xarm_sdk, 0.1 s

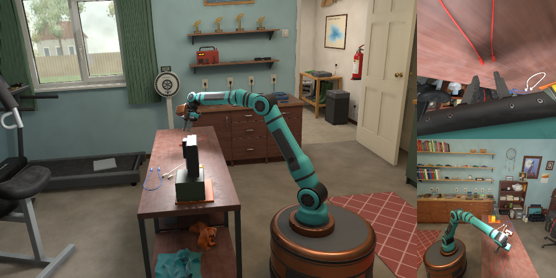R 756 -512 103, 35 40 -85, -75 66 0, 32. Base. Camera 769 1656 734, -7 -95 -31, -99 9 -5
arm.set_servo_cartesian([755.6, -512.1, 102.9, 179.8, 32.1, -131.3])
arm.set_gripper_position(250)
base.move(0.0, 0.0, 0.0)

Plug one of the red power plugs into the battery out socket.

arm.set_servo_cartesian([775.6, -502.7, 72.8, 179.8, 33.0, -130.3])
base.move(-0.1, -0.1, 0.0)
